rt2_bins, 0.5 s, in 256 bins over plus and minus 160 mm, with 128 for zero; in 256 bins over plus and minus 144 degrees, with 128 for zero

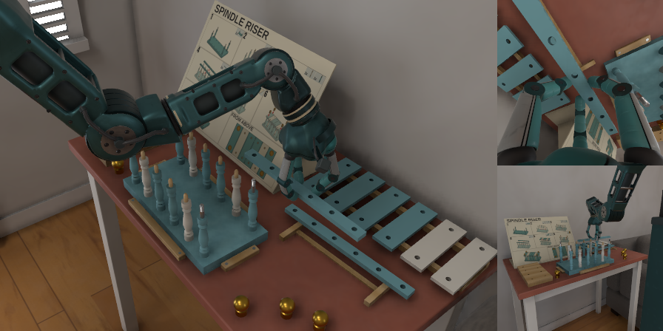R 569 -112 120, 0 0 -100, -67 74 0, 30, tips 0 -23 153, 20 12 154, -20 12 152. Base. Camera 114 -722 763, 38 69 -62, 88 -48 1

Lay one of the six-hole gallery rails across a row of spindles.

0 94 202 156 128 128 126 229 128 128 128 128 128 128 128 128 128 128 128 128
